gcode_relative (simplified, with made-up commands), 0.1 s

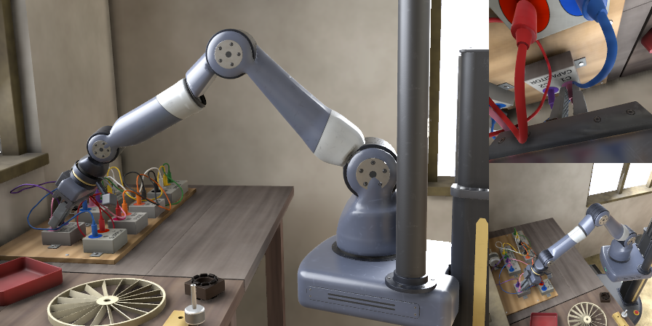R 718 233 64, 60 16 -79, -27 96 0, 10. Base. Camera -314 1203 458, 48 -86 -20, -88 -48 -4

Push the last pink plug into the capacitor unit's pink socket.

G91 G1 X0.0 Y0.0 Z0.0 A0.0 B0.0 C0.0 S24.4
